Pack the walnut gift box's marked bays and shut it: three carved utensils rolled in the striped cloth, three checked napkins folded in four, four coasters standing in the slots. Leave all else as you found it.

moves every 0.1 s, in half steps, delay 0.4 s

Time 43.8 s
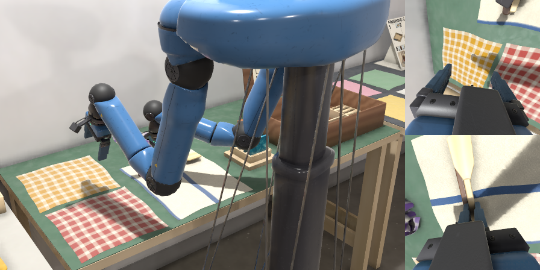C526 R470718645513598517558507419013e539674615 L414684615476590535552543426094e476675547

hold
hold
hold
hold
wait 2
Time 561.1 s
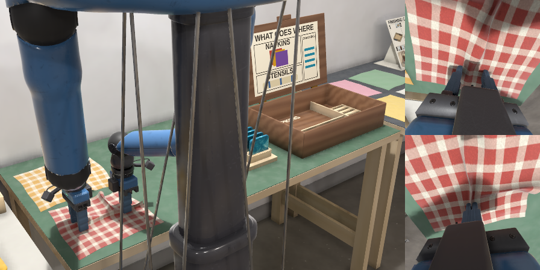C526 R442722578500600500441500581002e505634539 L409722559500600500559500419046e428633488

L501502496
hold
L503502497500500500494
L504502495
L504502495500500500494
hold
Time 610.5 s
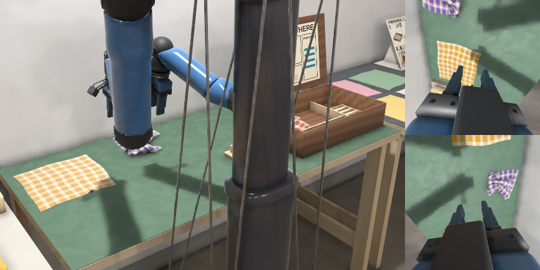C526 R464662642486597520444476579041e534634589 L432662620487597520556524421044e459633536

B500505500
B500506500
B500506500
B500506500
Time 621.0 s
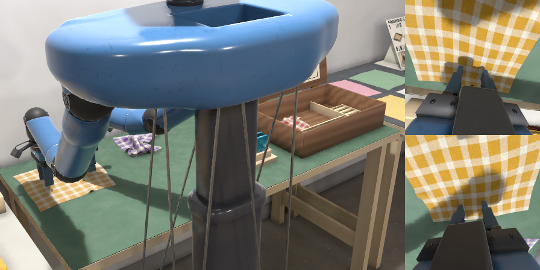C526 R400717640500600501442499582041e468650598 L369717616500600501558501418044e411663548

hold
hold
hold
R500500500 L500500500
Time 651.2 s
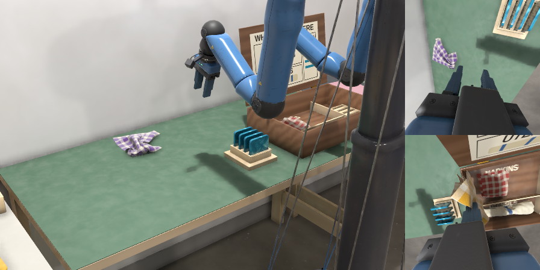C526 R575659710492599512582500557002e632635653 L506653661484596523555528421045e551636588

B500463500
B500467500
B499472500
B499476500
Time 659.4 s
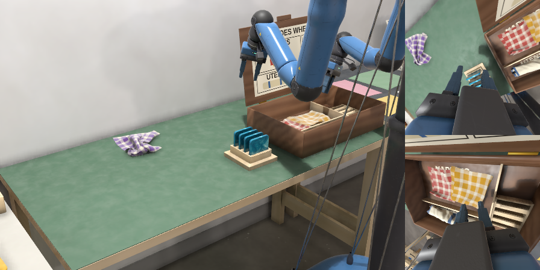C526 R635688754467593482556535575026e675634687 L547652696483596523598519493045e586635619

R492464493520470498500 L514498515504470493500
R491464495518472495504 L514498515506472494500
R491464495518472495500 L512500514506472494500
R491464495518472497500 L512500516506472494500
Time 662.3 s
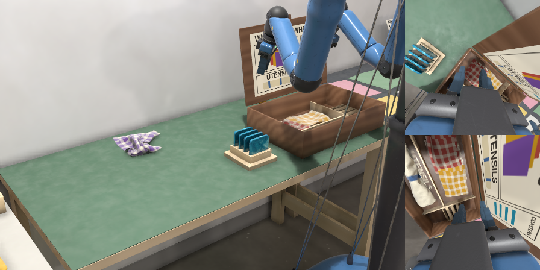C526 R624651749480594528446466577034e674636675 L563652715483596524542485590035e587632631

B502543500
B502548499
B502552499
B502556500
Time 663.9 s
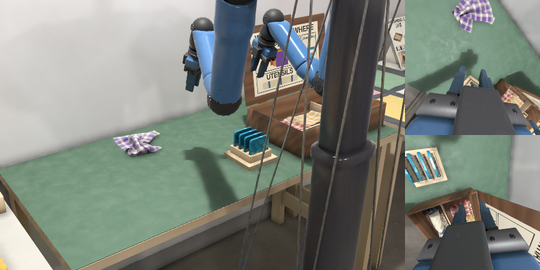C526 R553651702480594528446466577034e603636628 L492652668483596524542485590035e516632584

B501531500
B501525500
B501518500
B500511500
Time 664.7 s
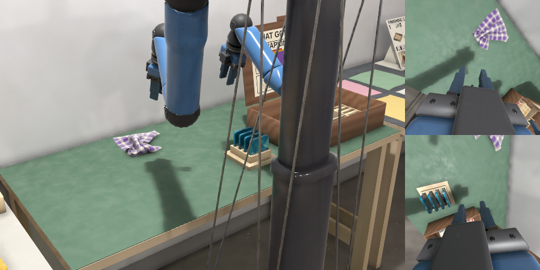C526 R525651683481594528446466577034e576636610 L464652649483596524542485590035e489632566

R498510499e500512500 L498512499e500512500
R497520497e499524502 L497524497e500524500
R499532497e500536500 L499532497e500536500
R500542500e501540498 L500540500e500540500
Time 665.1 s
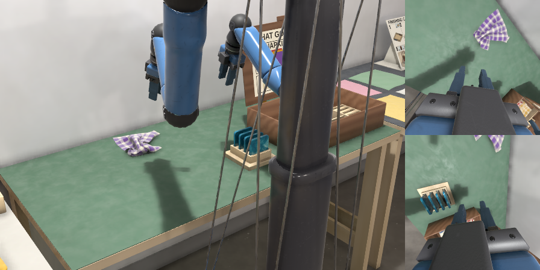C526 R525651683480594528446466577034e575636609 L464652649483596524542485590035e488632565

R501552503e503542497 L501550503e501542496
R502550501e503542497 L502550501e501542496
R503542499e501542498 L501542498e501542498
R500538500e499540502 L500538500e500540500
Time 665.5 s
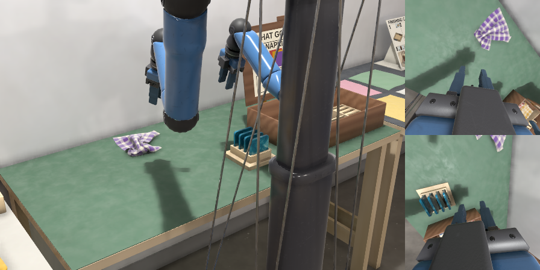C526 R525656683480594528446466577034e575640609 L463657649483596524542485590035e488636565

R498540499e500540500 L498540499e500540500
R498540499e500540500 L500542500e500540500
R500538500e500540500 L500538500e500540500
R502538501e500540500 L500538500e500540500
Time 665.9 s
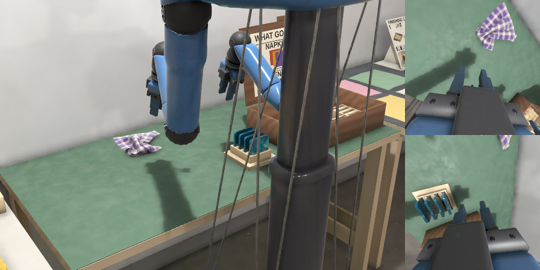C526 R525667683480594528446466577034e576650609 L464668649483596523542485590035e488646565

R500540500e500540500 L500540500e500540500
R501538498e500540500 L500538500e500540500
R500536500e499540502 L500536500e499540502
R500540500e500540500 L500538500e500540500
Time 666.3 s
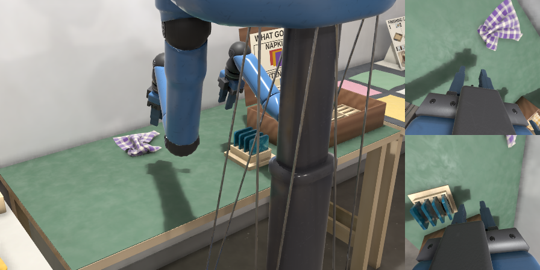C526 R525676683480594528446466577034e576659609 L463677649483596524542485590035e488655565

R500538500e500540500 L500538500e500540500
R500538500e500540500 L500540500e500540500
R500538500e500540500 L500538500e500540500
R501538498e500540500 L501538498e500540500
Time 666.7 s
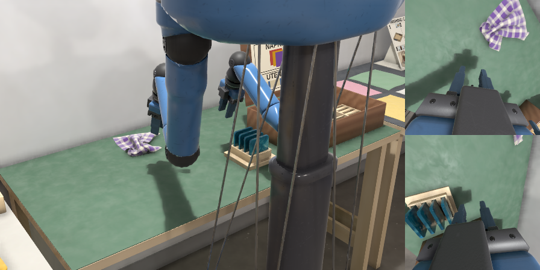C526 R525684683480594528446466577034e576667609 L463686649483596524542485590035e488664565

R501532498e497540503 L501532498e499540502
R500522500e496534505 L500524500e499534504
R500512500e497518503 Le499518504
R500504500 L500502500
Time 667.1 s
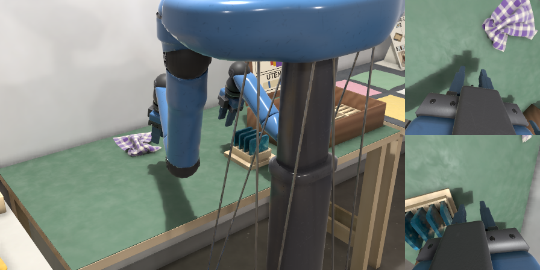C526 R525693683480594528446466577034e575676609 L463694649483596524542485590035e488672565

hold
hold
hold
hold
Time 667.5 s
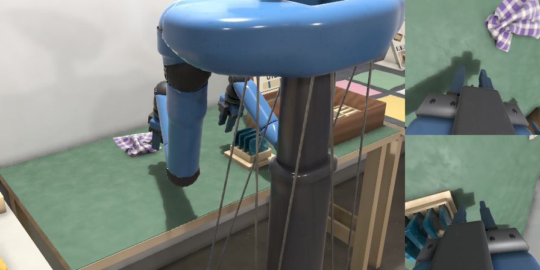C526 R525698683480594528446466577034e575683609 L463700649483596524542485590035e488679566

R497500501 L501502504
R493500502500502500500 L498502512498500499500
R486498504498504499500 L497500524497500497500
R481496507497506501500 L496500534495500494500
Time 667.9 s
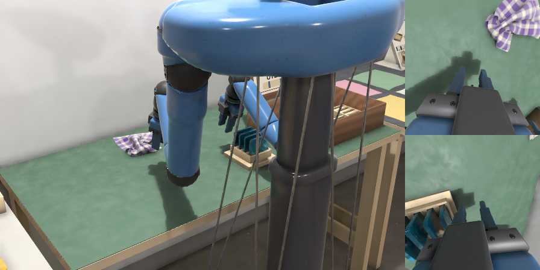C526 R525698683480594528446466577034e575683609 L463700649483596524542485590035e488679565

R476498509497508501500 L493502542494500494500
R474498511496510501500 L492504548491500495500
R474496511496510501500 L493502550493500496500
R474498509496508501500 L494502548494500494500
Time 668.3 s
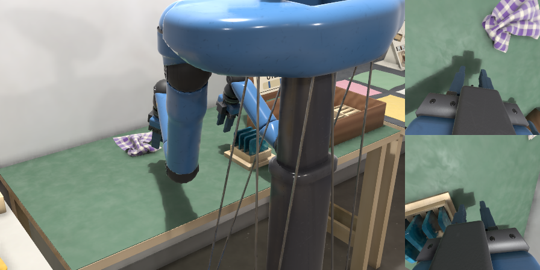C526 R523698684481594527448467578034e574683611 L463700653484596522542486590035e487678569

R472496508497508501500 L494504548494500494500
R472496510497510501500 L492504548494500494500
R472496510496510501500 L492508548494500494500
R472496510496508501500 L492514546492500493497
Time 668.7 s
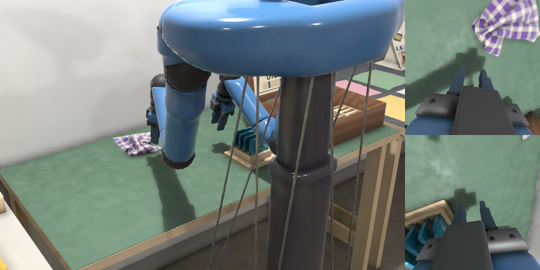C526 R517698686482595526454469583034e570682615 L461701664488598516541490591035e484673580

R472496510497508501500 L490518545492500493500
R474496509497508503500 L491520543492500493500
R477498507496508501500 L493518537493500496500
R479496506497506501500 L494516532495500496500
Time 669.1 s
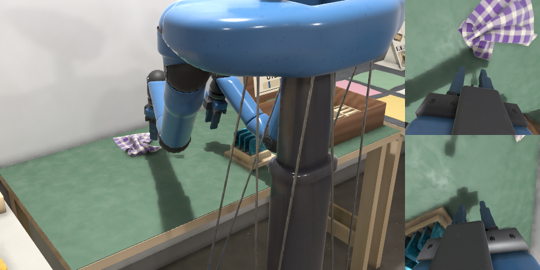C526 R511697688483596524460471587034e565680620 L460703674493599510541494591035e481665591

R486498504497504501500 L495512522497500497500
R491498503 L496506511499500497500
R496498501500502500500 L498502506
hold
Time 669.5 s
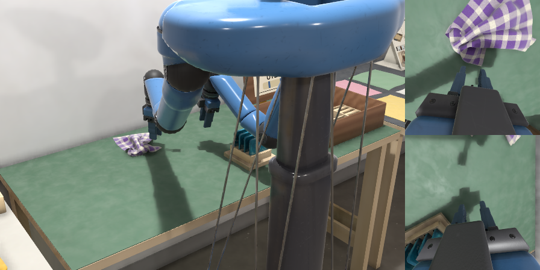C526 R505696691484596523466473590034e561678623 L458707683497600503540498591032e478654603

hold
hold
L500502500
L499506502
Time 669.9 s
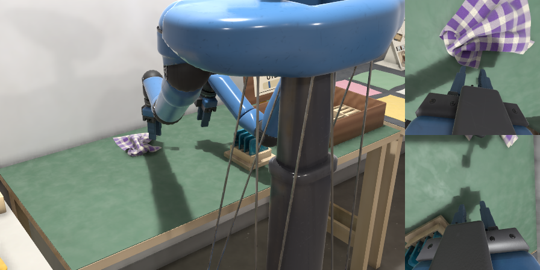C526 R503696691484596522467473591034e559677625 L457709686499600502540499591032e477648607

L499514502498500499500
L497520503498502499497
L496524505
L496528505500502500500
L496530505
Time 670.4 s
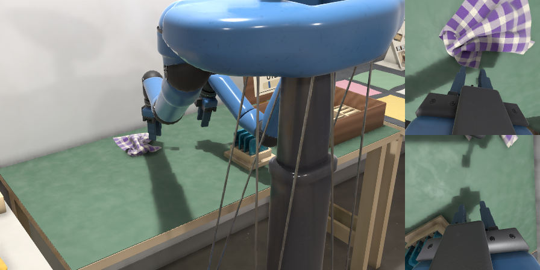C526 R503696691484596523467473591034e559677625 L457709686499600502540499591032e477648608

L496530505500502500500
L499528504
L499522502
L500514500
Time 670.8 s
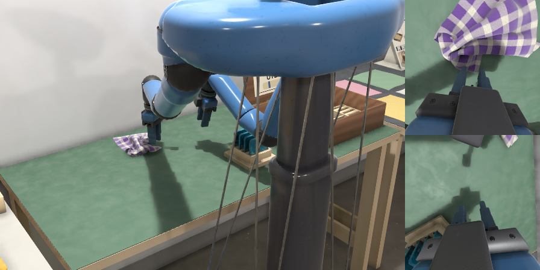C526 R503696691484596523467473591034e559677625 L457715687500600500542500591029e476644610

L501508498
L502504501500500500497
L503504499501500498509
hold
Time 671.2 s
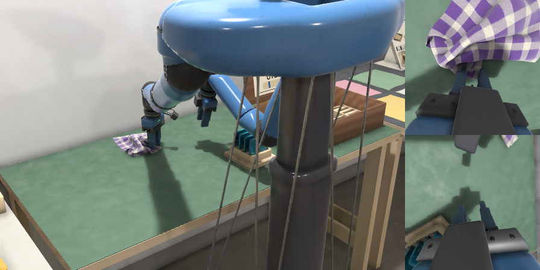C526 R503696691484596523467473591034e559677625 L456721688500600500542500591029e475637614

hold
L500504500
hold
hold
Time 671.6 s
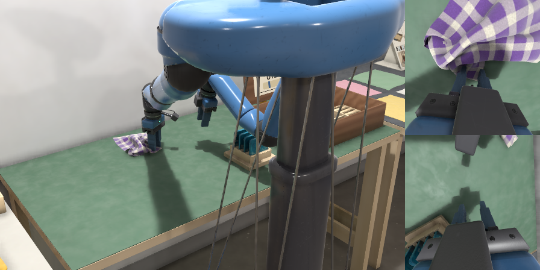C526 R503696691484596523467473591034e559677625 L456722688500600500542500591028e474635615

L501504498500500500500
hold
hold
L499504497500500500495
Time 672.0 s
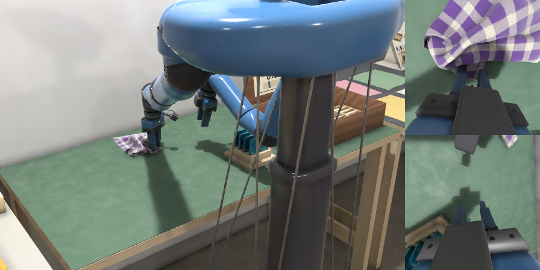C526 R504696691484596523467473591034e559677625 L456722688500600500542500591028e474635615

L499504496
L497504495500500500494
R500500500 L497504495
L497504495501500498494
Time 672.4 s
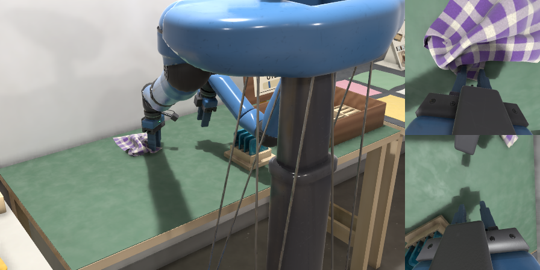C526 R503696691484596523467473591034e559677625 L456722688500600500542500591028e474636615

L497504495
L498504493498500499494
L498504493
L499504496500500500496
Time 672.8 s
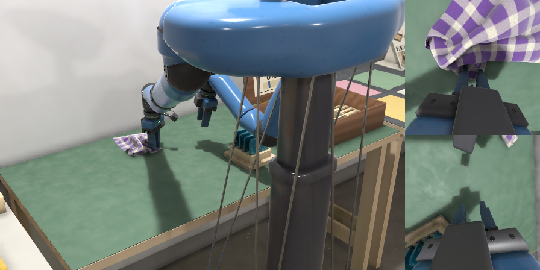C526 R504696691484596523467473591034e559677625 L456722687500600500542500591022e475638614

L499504496
L501504496500500500497
hold
L501504498
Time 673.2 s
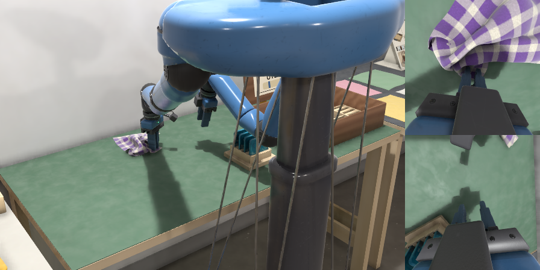C526 R504696691484596523467473591034e559677625 L455722686500600500542500591012e474639613

hold
hold
L503504497
L505502497
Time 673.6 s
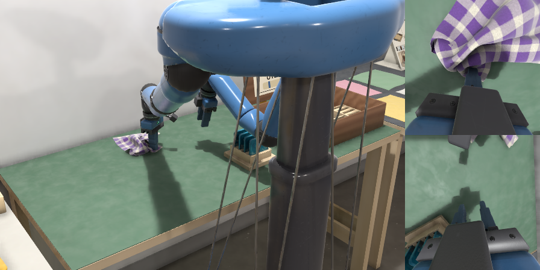C526 R504696691484596523467473591034e559677625 L455722686500600500543500590000e475641612

L508502494
L513502491
L518502491
L518502491
L518502489
L518502489
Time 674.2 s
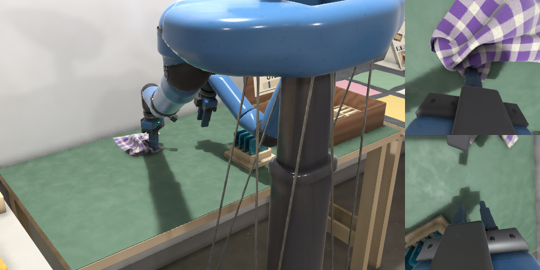C526 R503696691484596523467473591034e559677625 L456722686500600500543500591000e475643611

L520504489
L520502489
L521502488
L518504489
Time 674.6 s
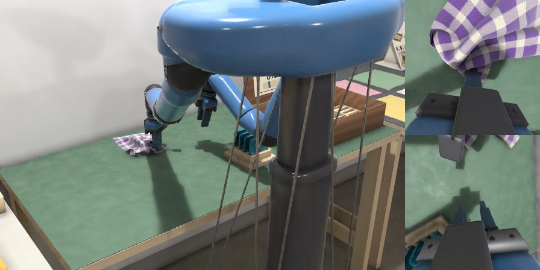C526 R504696691484596523467473591034e559677625 L459722684500600500543500590000e477648607

L516504490
L515504492
L511504493
L508504494
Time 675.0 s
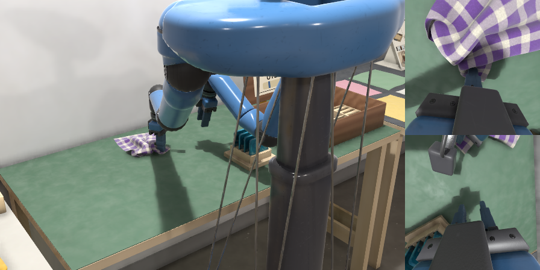C526 R503696691484596523467473591034e559677625 L463722682500600500543500591000e480653604

hold
hold
hold
L501500498
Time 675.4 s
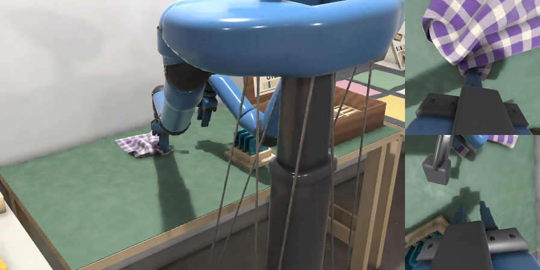C526 R504696691484596523467473591034e559677625 L466722680500600500543500590000e481655602

L501498498501500498506
L501492498
L500486500500500500508
L501486503499502502500
L503488503497504501506
L503492505497504501500
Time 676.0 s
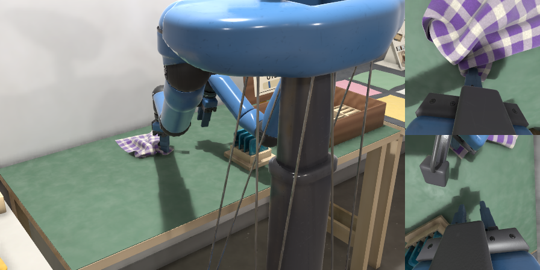C526 R503696691484596523467473591034e559677625 L467722680500600500543500590000e482656602

L502498507497506501506
L504500508497508501500
L504498508497508501505
L502498507497506501500
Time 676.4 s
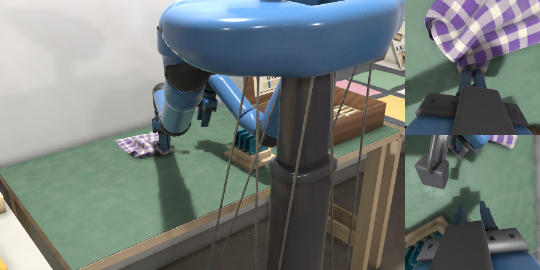C526 R503696691484596523467473591034e559677625 L467719680500600499544501590012e482655602

L502502507497506501503
L502504507500506500500
L503506505500504500500
L501512503
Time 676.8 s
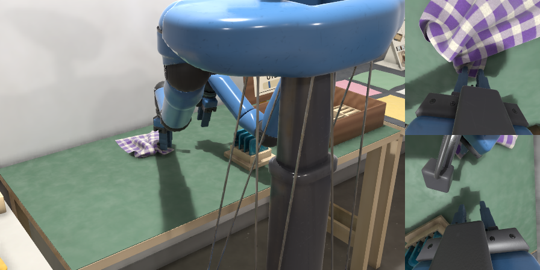C526 R503696691484596523467473591034e559677625 L468719682498600498549503587023e482652605

L499514502
L500510500
L500506500
hold
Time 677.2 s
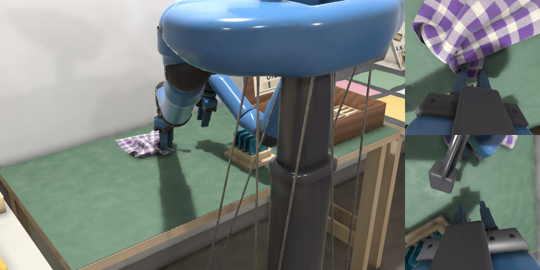C526 R503696691484596523467473591034e559677625 L468720683498600497552504585026e482649607

hold
hold
L499502497498502499495
L499502496
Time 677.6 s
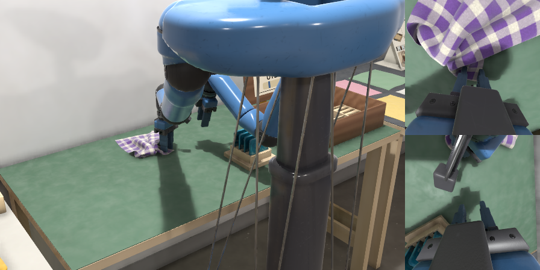C526 R503696691484596523467473591034e559677625 L468722684498600497552504585026e482648608

L499502496500500500494
L497502495
L496502492500500500494
L496502492
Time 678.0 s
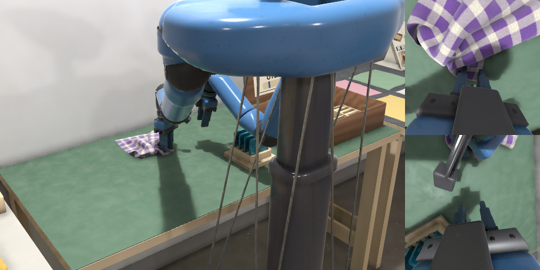C526 R504696691484596523467473591034e559677625 L468722684498600496553504585026e482648608

L497502495500500500495
L497502495
L499502497500498500497
L499502497
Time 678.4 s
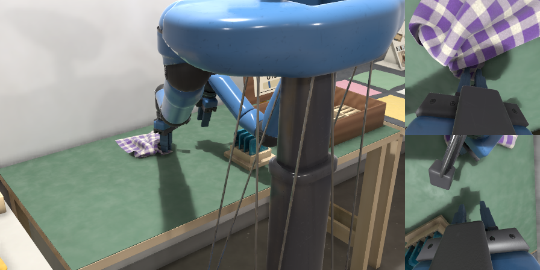C526 R504696691484596523467473591034e559677625 L468722682498600497553504585014e482649607

L499502497499500502497
hold
hold
hold
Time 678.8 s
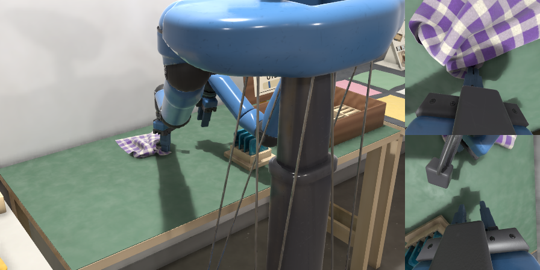C526 R504696691484596523467473591034e559677625 L467722682498600497552504585001e482651606

R501500503 L503502499
R505498506 L507502498
R511498512500502500500 L511502497
R516496515 L515502498
R519496520499502502500 L520502498
R520494523 L522502496
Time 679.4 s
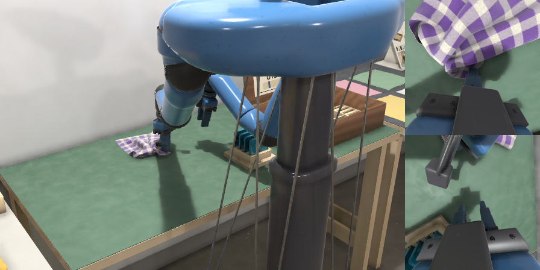C526 R504696691484596523467473591034e559677625 L467722682497600497552504585000e482651606

R522494524502502501500 L522502496
R521494525502504501500 L522502496
R521496525499504502500 L522502496
R522496524 L524502497
